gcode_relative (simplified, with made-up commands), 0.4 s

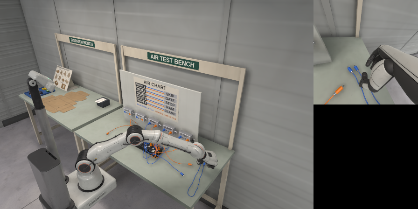R 726 -476 917, 19 31 -93, 79 -61 -4, 14, tips 24 42 154, 24 92 156, 9 62 106, -14 57 94, -30 56 85. Base. Camera -430 -1017 2063, 67 58 -46, 65 -76 -2

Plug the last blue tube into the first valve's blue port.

G91 G1 X19.0 Y-4.0 Z-36.5 A-0.3 B-0.6 C-2.8 S13.1
